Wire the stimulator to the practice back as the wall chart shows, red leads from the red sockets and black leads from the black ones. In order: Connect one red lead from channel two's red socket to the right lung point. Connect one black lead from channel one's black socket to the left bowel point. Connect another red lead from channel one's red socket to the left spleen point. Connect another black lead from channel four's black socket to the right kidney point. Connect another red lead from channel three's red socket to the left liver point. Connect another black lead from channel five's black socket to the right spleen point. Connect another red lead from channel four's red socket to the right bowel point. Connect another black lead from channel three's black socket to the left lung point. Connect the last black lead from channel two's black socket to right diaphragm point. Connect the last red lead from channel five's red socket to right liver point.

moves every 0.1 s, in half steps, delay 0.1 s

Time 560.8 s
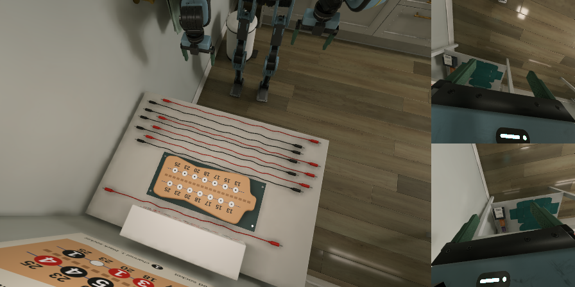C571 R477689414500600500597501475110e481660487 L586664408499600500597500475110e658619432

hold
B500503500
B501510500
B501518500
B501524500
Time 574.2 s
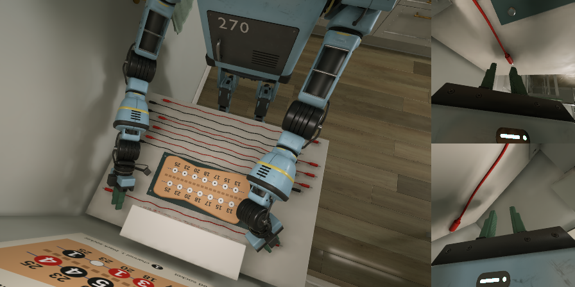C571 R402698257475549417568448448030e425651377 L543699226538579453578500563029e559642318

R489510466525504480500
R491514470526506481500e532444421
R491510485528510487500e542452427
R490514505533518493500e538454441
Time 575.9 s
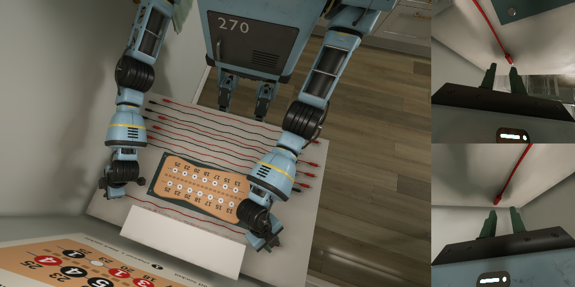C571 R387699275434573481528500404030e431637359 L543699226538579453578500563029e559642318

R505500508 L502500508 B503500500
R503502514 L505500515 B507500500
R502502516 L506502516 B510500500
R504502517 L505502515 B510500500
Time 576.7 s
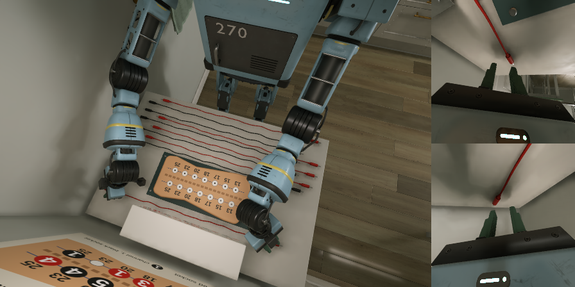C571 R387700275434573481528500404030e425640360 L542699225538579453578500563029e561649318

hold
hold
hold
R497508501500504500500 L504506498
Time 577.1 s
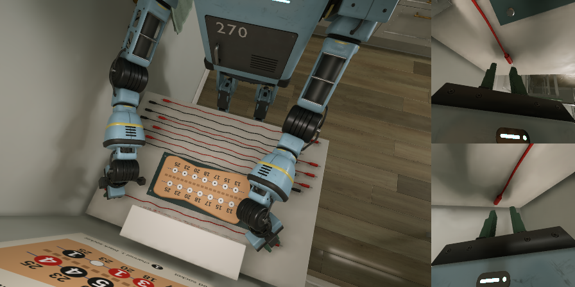C571 R388699275434573481528500404030e425640360 L543699226538579453578500563029e561649318

R492514502501506498500 L508514498
R487524501501510498500 L512524496
R487532501499512497500 L515528495500498500500
R492532502499510497500 L510526495
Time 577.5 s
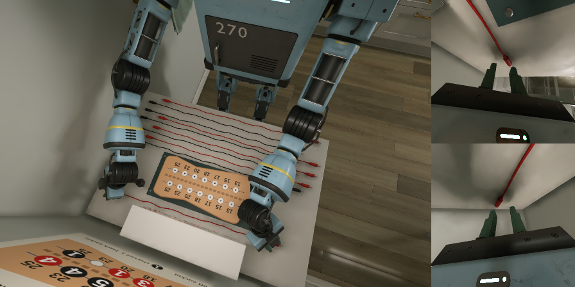C571 R385704275434574485522500402030e430639356 L545703225538579453578500563029e562649317

R496524499501506498500 L506522499
R499518502 L500516500
R500512500 L500510500
L500508500
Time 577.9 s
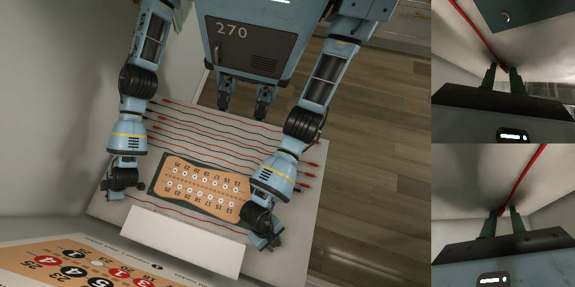C571 R384708275434574488518500402029e435637351 L546707225539579453577500564029e562648317

hold
hold
R499508502500500500471 L500508500503500499471
hold
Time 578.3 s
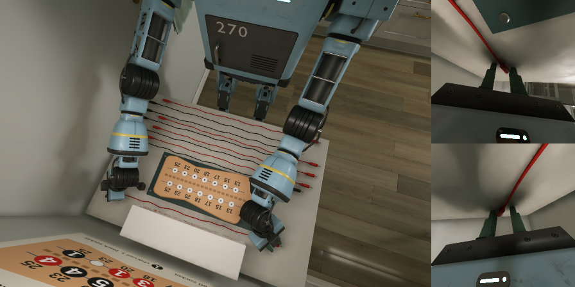C571 R384708275434574488518500402029e436637351 L546707225539579453577501564029e561648317

hold
hold
L503508502
hold
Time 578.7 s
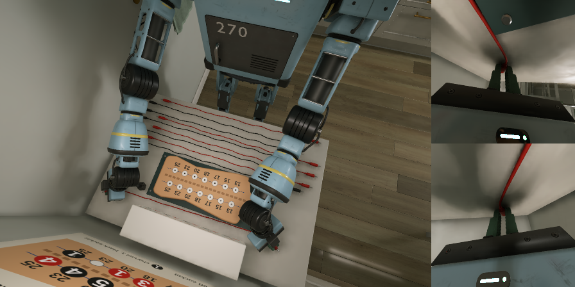C571 R385708275433574488519500402011e435637352 L545707225538579453577501564011e561648316

R497504501 L503504502
R500498500499500497500 L503496502502500501500
R507484500497500498500 L499488504498498503500
R523466501494500498500 L491476506491496511500
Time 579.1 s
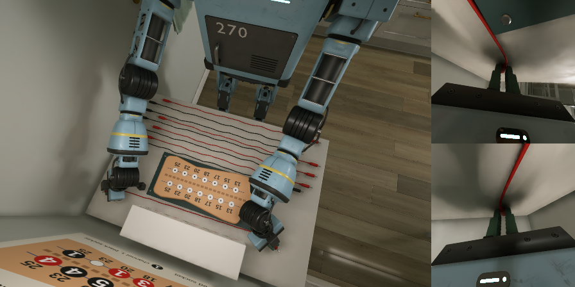C571 R385708275434574487518500402011e432639354 L545707225538580453577501564011e562650318

R534454506491500499500 L486470510486494517500
R555454507488496497500 L481474519481490526500
R574452507485494497500 L473476523474488533500
R588450505484492499500e477516535 L468476524469486540500
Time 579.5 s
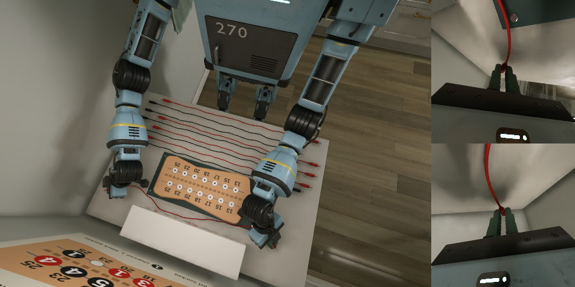C571 R395698276436574480521491403011e424644364 L542700228528578445571521567011e566659327

R603448496483484501500e486510525 L465472528466488545500
R614448486484472502500 L463472531465490551500
R622452477488462507500 L462470533466492556500
R624458471493454507500 L463472531469496559500
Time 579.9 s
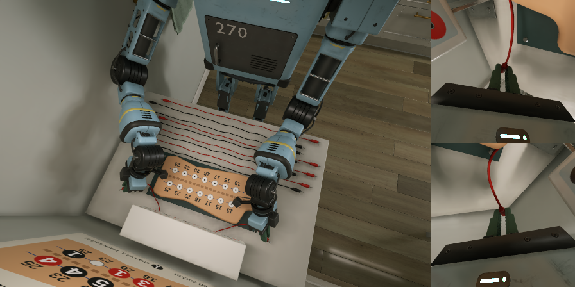C571 R418686275440570461536480409011e423646368 L534694234507568427550561561011e569669343

R630464465497448508500e514496483 L463474531472500561500e523530567
R631470464502446511500e517488473 L467476533480504561500
R632476466508444510500e526488467 L469480533490510563500
R636480471512446510500e532486461 L472482532499514564500
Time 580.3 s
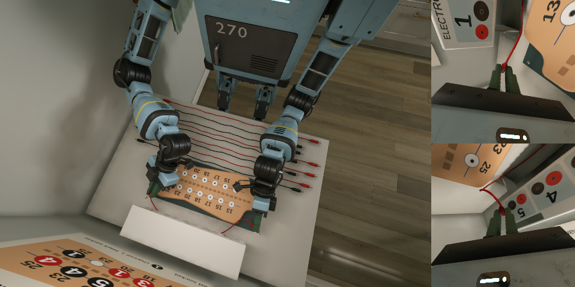C571 R447678268455566439570483430011e427644362 L526687242478550417515586548011e575675356

R634484477517448511500e541482455 L475484531511516560500
R628486483520452510500e546480456 L478486531523518556500
R605488489517464506500e542480461 L476482530534516551500
R574496496514476504500 L476482530545512544500
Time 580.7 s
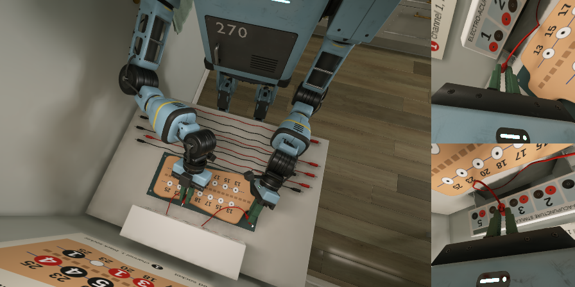C571 R476674263474571435592497460011e437640353 L521683248448542426483580558011e585676356

R540498497509486501500 L473474527554508538500
R514498500503494499500 L470468528558502533500e475490469
L467464529559496527500
L466464526560492522500
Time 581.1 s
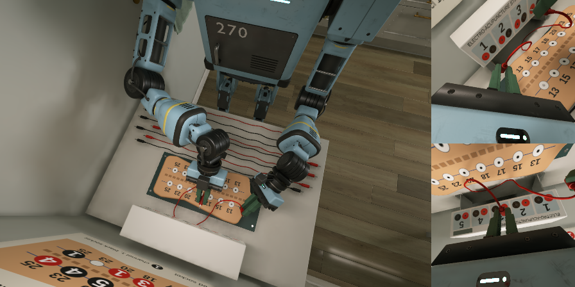C571 R483673263479574436595500469011e439639351 L514677255432551447467543584011e579674351

L469468523556488517500
L472484520547486512500
L481516514532490506500
L491546506515494503500
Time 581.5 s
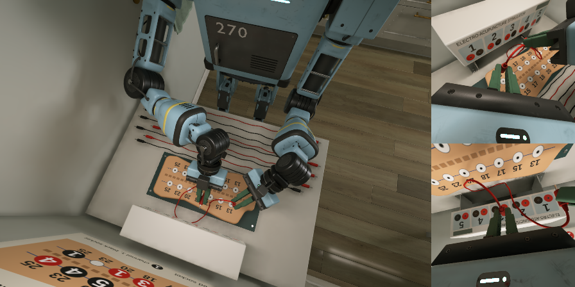C571 R483674263479574436595500469011e439639351 L508672260429560463457504590011e569671347

L498562503506498502500
L502562501
L500546500
L500528500
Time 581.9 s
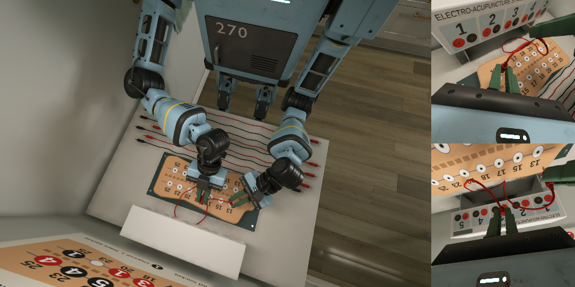C571 R483674263479574436595500468011e439639351 L507685260429561465455499589011e570672351

L500512500
L502504501
hold
hold
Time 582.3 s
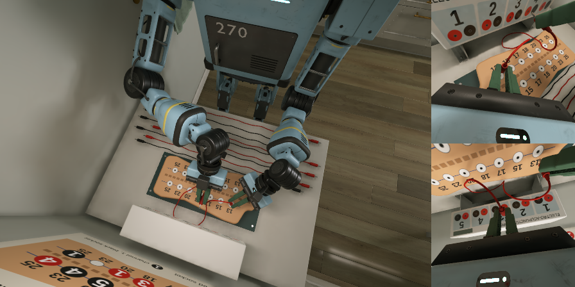C571 R483674263479574436595500468011e439639351 L507687260429561465455500589011e570673351

L502512501
L504524501498500499500
L504524501
L502516501
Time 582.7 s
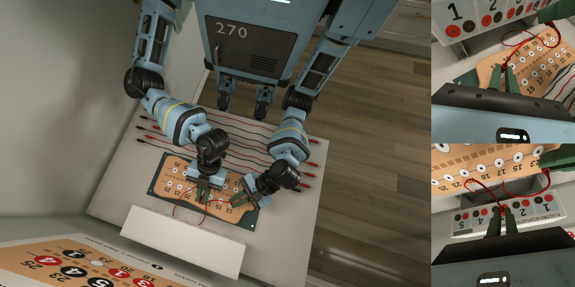C571 R483674263479574436595500468011e439639351 L508690260429561464455500589011e571673352

L500516500
L498516499
L500514500500500500500
hold
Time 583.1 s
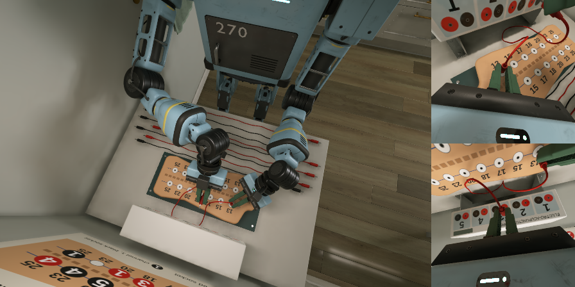C571 R483673263479574436595500468011e439639351 L508693260429560464455501589011e571673353

hold
hold
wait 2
L502508501
L502516501501500498500
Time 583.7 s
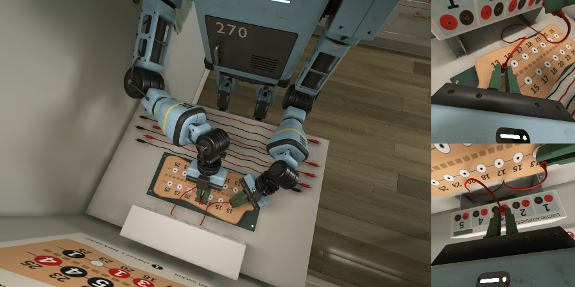C571 R483674263479574436595500468011e439639351 L508693260428560464455501589011e571673353

L502522501502500497500
L502524501503500495500
L502526501505500492500
hold
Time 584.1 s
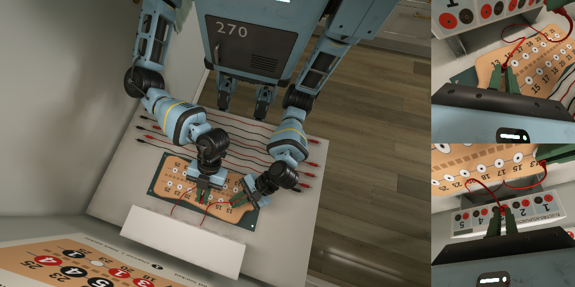C571 R483674263479574436595500468011e439639351 L508695260429560464455501589011e571673353

L502520501
R499498497 L503522502
L503522502502500497500
hold
